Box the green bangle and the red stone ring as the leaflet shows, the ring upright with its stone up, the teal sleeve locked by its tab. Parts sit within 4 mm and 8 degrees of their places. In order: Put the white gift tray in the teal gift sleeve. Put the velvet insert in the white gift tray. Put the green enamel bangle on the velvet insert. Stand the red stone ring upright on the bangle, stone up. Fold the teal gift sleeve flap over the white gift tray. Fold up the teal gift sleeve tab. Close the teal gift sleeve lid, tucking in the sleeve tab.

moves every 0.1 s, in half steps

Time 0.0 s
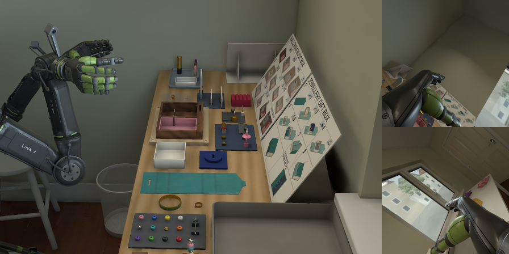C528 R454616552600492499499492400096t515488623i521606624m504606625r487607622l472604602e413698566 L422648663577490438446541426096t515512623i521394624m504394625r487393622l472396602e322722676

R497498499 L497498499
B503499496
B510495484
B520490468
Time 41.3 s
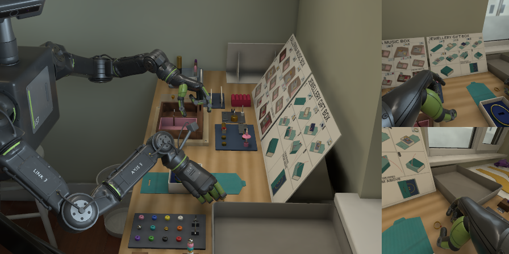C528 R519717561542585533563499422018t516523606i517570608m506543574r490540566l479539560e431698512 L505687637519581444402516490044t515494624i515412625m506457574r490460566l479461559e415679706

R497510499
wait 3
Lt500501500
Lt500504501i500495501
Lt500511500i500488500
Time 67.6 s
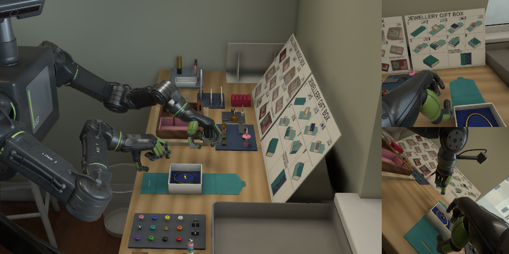C528 R474709590547589501587454520039t515510615i515584617m506543574r491540566l479539560e440682506 L514707603514586451403502477016t517475606i517431607m506457575r490460566l479461559e434695677

R461508504531548510500e483558558 L516540423503490507500
R465518503526542507500e478554551 L509526450502494506500
R477530502515528505500e481538530 L504510475
R493534503505510502500 L499502492500498500500
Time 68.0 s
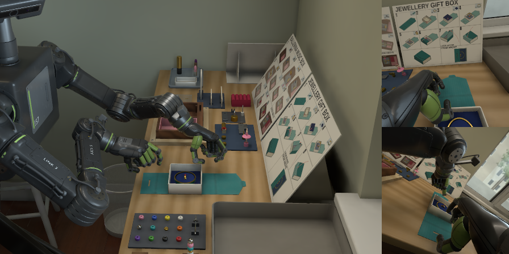C528 R468714590543590505590458490039t515510615i515584617m506543574r491540566l479539560e436693515 L516712594513587452404499473016t517475606i517431607m506457575r490460566l479461559e439698665

R500522500
R499508498
hold
hold
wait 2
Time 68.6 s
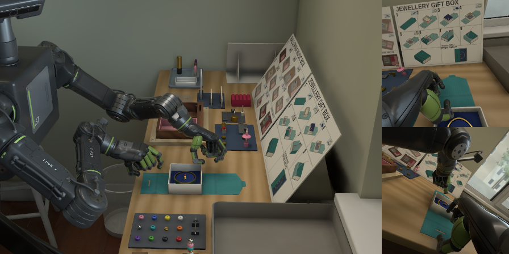C528 R469716590543590505590458490039t515510615i515584617m506543574r491540566l479539560e435694515 L516712594513587452404499472016t517475606i517431607m506457575r490460566l479461559e439698665

R500510500 L500512500
R502520499 L500526500501502502500
R501520497501500502500 L497528499
R501512497 L497520499
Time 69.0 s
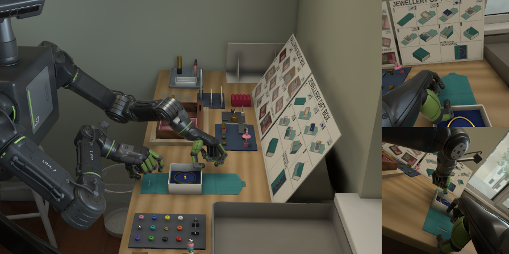C528 R469719590542591505590458490039t515510615i515584617m506543574r491540566l479539560e434695514 L516717594512587452404499473016t517475606i517431607m506457575r490460566l479461559e438699665

R500506500500500500500 L497512499
hold
R500500500
Rt501499500
hold
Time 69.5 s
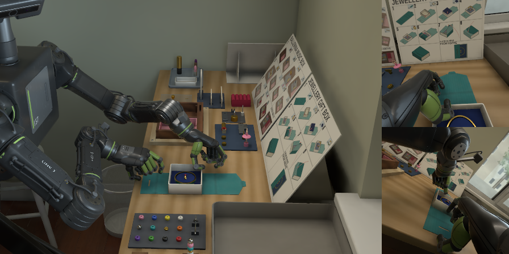C528 R469720590542591505591459490038t515510615i515584617m506543574r491540566l479539560e434695514 L516718594512587452404499473015t518474605i517431607m506457575r490460566l479461559e437700665

R504500499 L499504498
R508500499t501499500 Lt499501502
R510500498
R510498498t500498501
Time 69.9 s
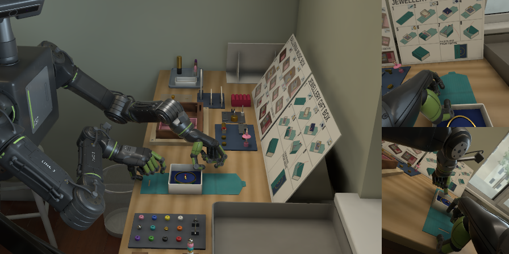C528 R471720590542591505591459490039t515509615i515584617m506543574r491540566l479539560e434695514 L516717594512587452404499473015t518474606i517431607m506457575r490460566l479461559e437700665

R506494498 Lt498501502
R504490499
R502484499
R502480499t500502500
